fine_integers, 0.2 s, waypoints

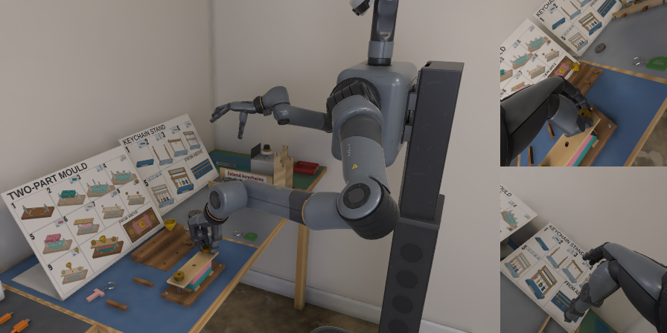R 589 -101 273, 49 13 -86, 83 22 50, 96, tips 17 -13 122, 29 106 123, 6 107 125, -18 107 121. L 387 351 70, 1 0 -100, -94 33 -1, 16, tips 17 -28 123, 25 -60 124, 6 -61 124, -14 -43 56. Camera -159 1156 682, 43 -83 -36, -89 -46 1
58918,-10113,27282,16813,21891,5920,9600,1692,-1274,12193,2906,10599,12348,560,10703,12460,-1798,10685,12106,38704,35132,6996,-18164,25590,-78,1558,1724,-2848,12313,2466,-5968,12417,560,-6143,12429,-1359,-4321,5650

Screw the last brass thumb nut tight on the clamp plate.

58933,-10107,27274,16815,21891,5915,9600,1682,-1267,12195,2905,10593,12350,560,10697,12462,-1797,10676,12109,38742,35154,6981,-18092,25649,-76,1480,1726,-2739,12315,2466,-6073,12420,560,-6195,12481,-1351,-4330,5652
